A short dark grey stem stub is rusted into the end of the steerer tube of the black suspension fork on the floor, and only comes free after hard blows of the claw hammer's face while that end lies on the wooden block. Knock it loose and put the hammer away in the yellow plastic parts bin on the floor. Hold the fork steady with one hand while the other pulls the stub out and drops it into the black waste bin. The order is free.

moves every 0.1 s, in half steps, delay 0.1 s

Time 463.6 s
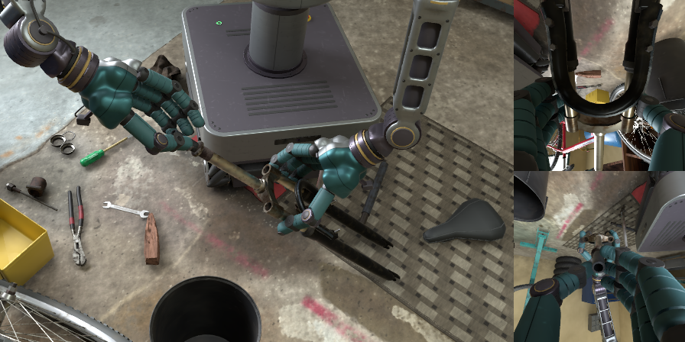C550 R477719459575566502497500600013t500476732i537512735m500517735r463514734e384595543 L537776462434575498503500400125t500582732i537428735m500428735r463424735e594604498

Rt500504498i500499499m500498499r500500499
Rt500509497i500498498m500495499r500499499
Rt500510496i500498498r500499498
Rt500508497r500498499
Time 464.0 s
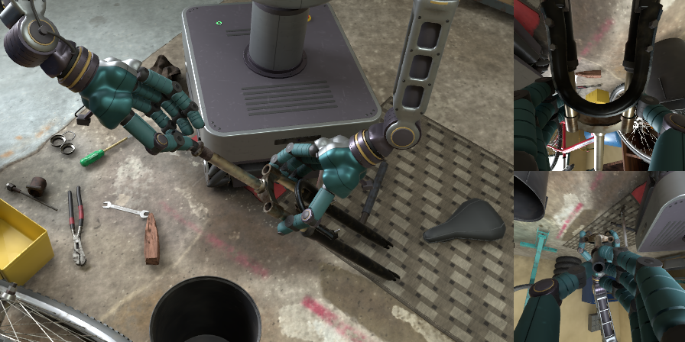C550 R477719459575566502497500600012t500477731i537509734m500517734r463511734e384595543 L537776462434575498503500400125t500582732i537428735m500428735r463423735e594604498

Rt500508497i500496499m500494498r500497499
Rt500509497i500495498m500493497r500497499
Rt500510496m500492497
Ri500494498
Rr500499500
Rt500509497r500499500
hold
Rm500492497
Rt500510497r500499500
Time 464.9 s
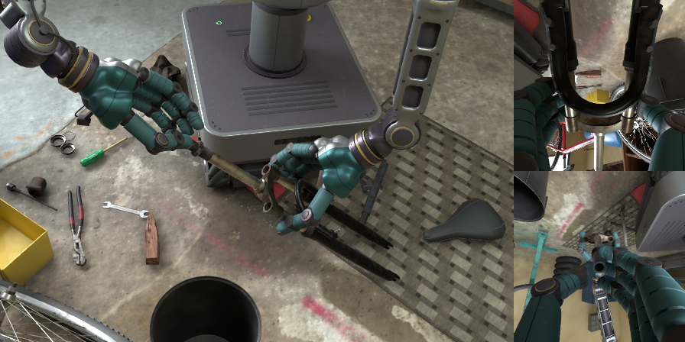C550 R477719459575566502497500600007t500480731i537508734m500516734r463507732e384595543 L537776462434575498503500400125t500582732i537428735m500428735r463423735e593604498

R497494503
R497492503
R495490502t500511496i500493497m500490497r500499500
R493490501t500513494i500491496m500489496r500498499
R490488503t500514494i500490496m500488496r500497499
